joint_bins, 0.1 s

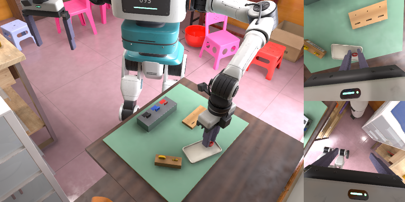R joints -23 129 40 108 -53 87 -141, 390 -297 270, 0 0 -100, 0 -100 0, 128. L joints 103 40 -122 72 -72 71 76, 561 316 42, 0 0 -100, -76 65 0, 24. Torso joints 303. Base. Camera 1078 211 728, -70 -14 -70, -19 98 0

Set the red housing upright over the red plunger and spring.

128 128 128 128 128 128 128 255 132 130 132 136 126 133 102 42 128 128 128 128
